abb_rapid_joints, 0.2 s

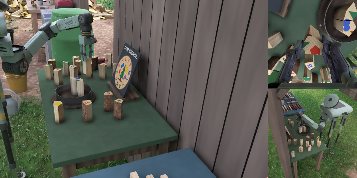R joints -50 111 65 103 63 107 3, 652 -50 223, 0 0 -100, -91 -43 0, 44. Torso joints 585. Base. Camera 232 -1570 775, 40 80 -44, 90 -43 4
MoveAbsJ [-50.1,110.8,65.2,103.0,63.1,107.5,3.1], vmax, fine, tool0;
g_MoveTo 44.0;
Set_torso [584.5];
Set_base [0.0,0.0,0.0];

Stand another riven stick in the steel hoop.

MoveAbsJ [-50.0,111.3,62.1,105.4,60.6,108.8,18.7], vmax, fine, tool0;
g_MoveTo 37.6;
Set_base [-0.1,0.0,0.0];
